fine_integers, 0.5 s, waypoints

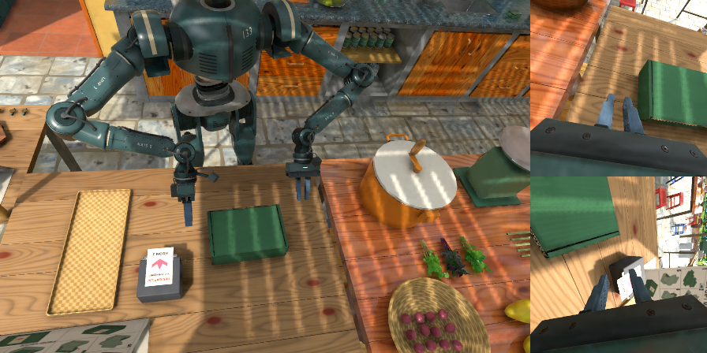R 485 -241 153, 68 -17 -72, 70 -16 70, 36. L 512 150 125, 69 -18 -70, -25 -97 1, 16. Base. Camera 934 -288 1023, -49 31 -81, 38 92 12
48482,-24136,15274,19332,15232,6068,3600,51219,14972,12512,27828,-3456,11688,1640,0,0,0

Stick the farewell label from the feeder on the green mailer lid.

45967,-32782,13173,15979,12413,8535,3600,51228,14976,12509,27828,-3452,11691,1640,4,-1,2
